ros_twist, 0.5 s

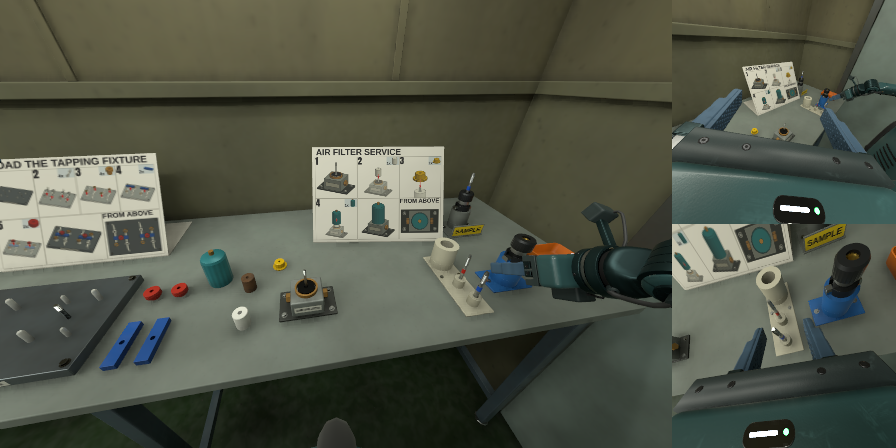R 441 -344 136, 74 15 -66, 12 -99 -9, 52. L 278 279 384, 74 -67 -7, -68 -73 -12, 110. Base. Head 0 33. Camera 118 0 446, 84 0 -54, 0 -100 0

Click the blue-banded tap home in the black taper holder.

right_twist: {linear: {x: 0.047, y: 0.040, z: -0.124}, angular: {x: -0.12, y: -0.13, z: 0.31}}
right_gripper: {position: 0.052}
left_twist: {linear: {x: 0.000, y: 0.000, z: 0.000}, angular: {x: 0.00, y: 0.00, z: 0.00}}
left_gripper: {position: 0.110}
cmd_vel: {linear: {x: 0.000, y: 0.000}, angular: {z: 0.000}}
head: {pan: 0.00, tilt: 0.00}
